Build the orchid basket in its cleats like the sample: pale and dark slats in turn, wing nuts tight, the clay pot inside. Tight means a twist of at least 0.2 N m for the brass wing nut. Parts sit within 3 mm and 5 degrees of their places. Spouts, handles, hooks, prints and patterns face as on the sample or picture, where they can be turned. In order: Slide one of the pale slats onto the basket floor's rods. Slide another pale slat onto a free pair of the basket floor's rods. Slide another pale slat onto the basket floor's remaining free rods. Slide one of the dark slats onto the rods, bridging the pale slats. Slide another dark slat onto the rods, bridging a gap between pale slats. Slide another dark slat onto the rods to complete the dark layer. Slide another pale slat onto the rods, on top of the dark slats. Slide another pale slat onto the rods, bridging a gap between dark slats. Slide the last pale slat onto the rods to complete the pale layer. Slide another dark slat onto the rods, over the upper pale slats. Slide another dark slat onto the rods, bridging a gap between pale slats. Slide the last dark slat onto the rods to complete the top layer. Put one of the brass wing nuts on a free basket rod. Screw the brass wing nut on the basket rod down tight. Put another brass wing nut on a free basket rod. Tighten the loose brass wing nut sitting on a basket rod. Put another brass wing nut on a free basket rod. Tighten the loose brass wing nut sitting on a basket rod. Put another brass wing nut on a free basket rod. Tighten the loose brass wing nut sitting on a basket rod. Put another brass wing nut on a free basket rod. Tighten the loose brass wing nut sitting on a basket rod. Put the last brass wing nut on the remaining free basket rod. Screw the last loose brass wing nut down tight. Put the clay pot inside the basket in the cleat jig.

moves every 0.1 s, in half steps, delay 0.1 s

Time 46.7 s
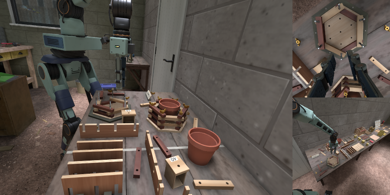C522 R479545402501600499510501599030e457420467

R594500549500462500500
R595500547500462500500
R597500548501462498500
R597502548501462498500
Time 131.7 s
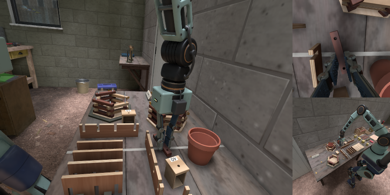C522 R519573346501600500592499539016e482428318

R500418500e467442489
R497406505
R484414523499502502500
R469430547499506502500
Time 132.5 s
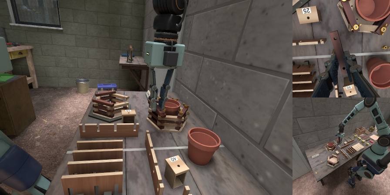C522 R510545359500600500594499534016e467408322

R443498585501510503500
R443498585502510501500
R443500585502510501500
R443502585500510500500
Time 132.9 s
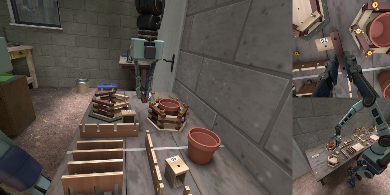C522 R498544378500600500596500527016e461407334

R443506585500510500500
R445508581502510501500
R451512571502508501500
R461518558502508501500
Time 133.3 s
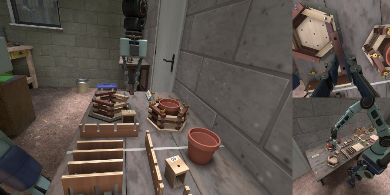C522 R485545396500600500598500519016e455409346

R475518536
R489516517501502498500
R498510503
R499504502
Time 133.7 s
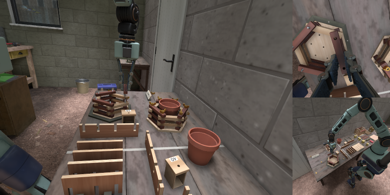C522 R479549405500600500599500515016e453413353

hold
hold
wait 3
R500510500
R500520500
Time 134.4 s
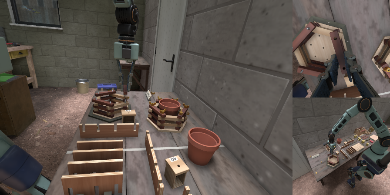C522 R479550405500600501599499515016e453414353

R500522500
R501518498
R501512498
R500508500
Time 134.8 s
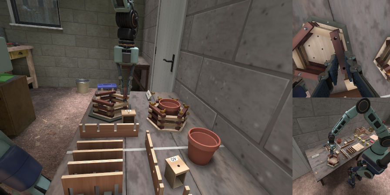C522 R479554405500600500599500515016e454416355

R499508502
R499506502
R500504500
hold
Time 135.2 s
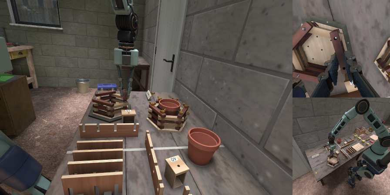C522 R479556405500600500599499515016e454417355

hold
hold
R500512500
R500524500
R502522501
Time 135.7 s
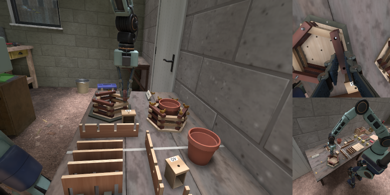C522 R479558405500600500599500515016e455418356

R500512500
R500504500
hold
hold
R500500500500500500514
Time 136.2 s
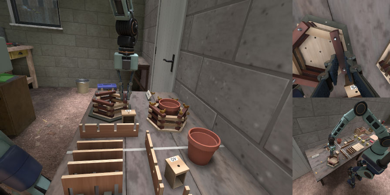C522 R479560405501600500599499515016e456420357

hold
hold
hold
hold
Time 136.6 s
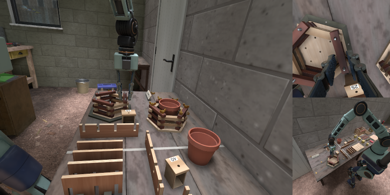C522 R479560405501600500599499515030e456420357

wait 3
R500490500
R500476500
R506454499500502500500
R517442499502504501500
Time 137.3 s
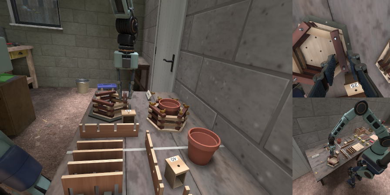C522 R480556405501600501599499515030e454416355

R549444500508510503500
R583458499513516501500
R602478499518520502500
R604488499521524501500
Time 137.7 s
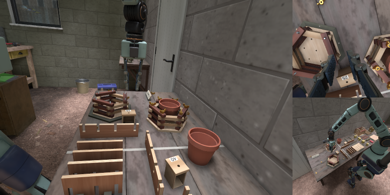C522 R490546405500600506600499508030e458413348

R604496499523526500500
R608496501524528499500
R607500498524526496500
R606498500524526496500
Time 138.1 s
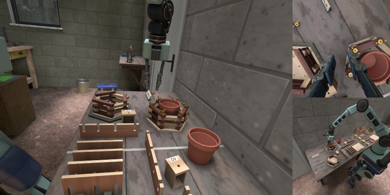C522 R512545405502598522599500489030e469418338

R602500499522526495500
R604502499520524494500
R603508500515516495500
R603516500508508495500
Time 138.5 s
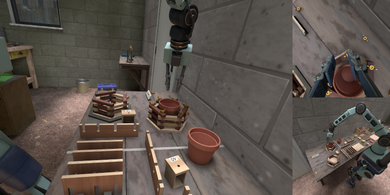C522 R535545405511593536596500471030e478426330

R586540501
R566562501501502498500
R534572502
R511570502
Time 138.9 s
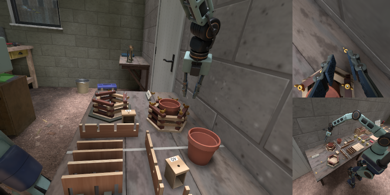C522 R554553405513591538595500468030e485444331

R499554502
R497536501
R500514500
R498506499
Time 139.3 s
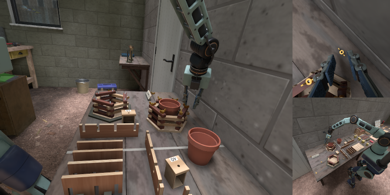C522 R555564405513591539594500467030e487453332

R500500500
hold
hold
hold
R501510506500502500500
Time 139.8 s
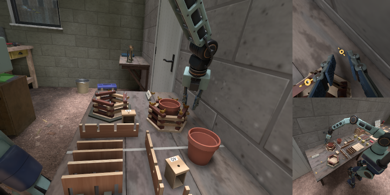C522 R555565405514591538594500467030e487453332

R504522509500504500500
R503532514500506500500
R504534517500506500500
R503530514500504500500
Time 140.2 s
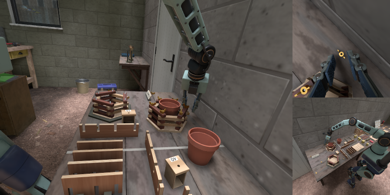C522 R555570407515591538593500464030e487457334

R504526509
R503516507
R502508504
R502504501500502500500
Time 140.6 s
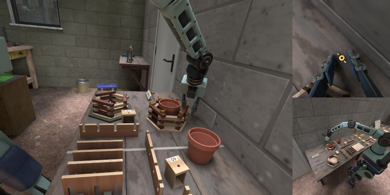C522 R556575409515591538593500463030e486464337

hold
R500500500
hold
R500500500500500500477
hold
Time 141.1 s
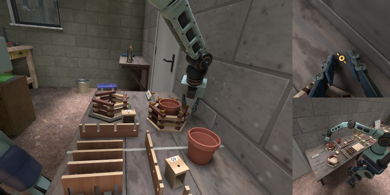C522 R556575409515591538593500462030e486464337

R500500500
hold
hold
hold
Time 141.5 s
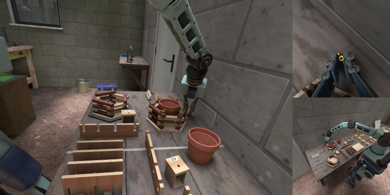C522 R556575409515591538593500462011e486464337

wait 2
R500488500
R500474500
R501450498
R500430500
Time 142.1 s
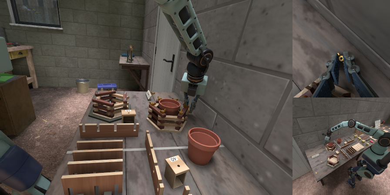C522 R556569409516591538593500462011e486459337

R500406500
R491400499
R464414494
R431436490500496500500
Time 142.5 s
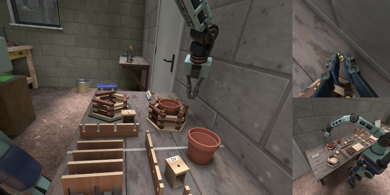C522 R553550409516591538593500462011e483441334

R411462487500484500500
R409482484499466502500
R417496486499440502500
R429500489499418502500
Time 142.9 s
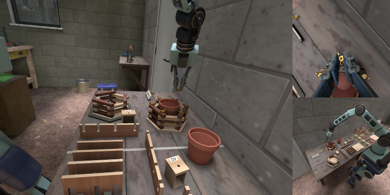C522 R537544406510591540598499479011e480429328

R434502490501408503500
R438502490501408503500
R437502492501406503500e516542501
R439502493500408500500e510538518
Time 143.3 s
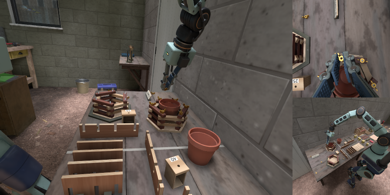C522 R522544403482591537590500544011e485434319

R438502494500408500500
R438500494500408500500
R438500497499410502500
R437502496500410500500
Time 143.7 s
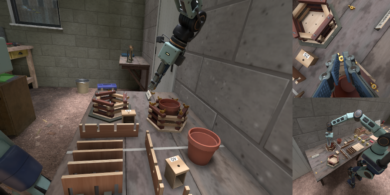C522 R509544402463591517541499591011e486442325

R435502495500408500500
R435500495498408499500
R435502495498410499500
R435504495500410500500
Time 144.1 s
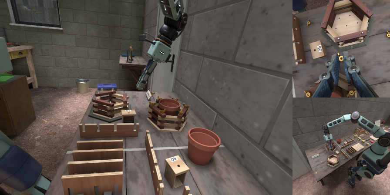C522 R494544401461591490474500597011e483445336

R442504495500418500500
R451504496500432500500
R466504498499456502500
R484504499499478502500
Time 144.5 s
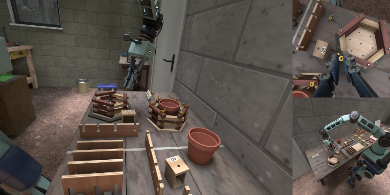C522 R482545400472591470426500568011e478443344

R493504500500488500500
R496502500500494500500
hold
hold
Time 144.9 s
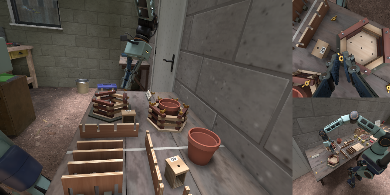C522 R481546400475591467421500561011e477443346

R500500500500500500500
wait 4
R500510500
R500520500
R500528500
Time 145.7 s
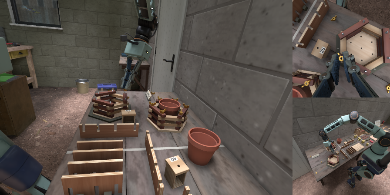C522 R481547400475591468421500561011e477443347

R500528500
R500526500
R500520500501498498500
R500514500
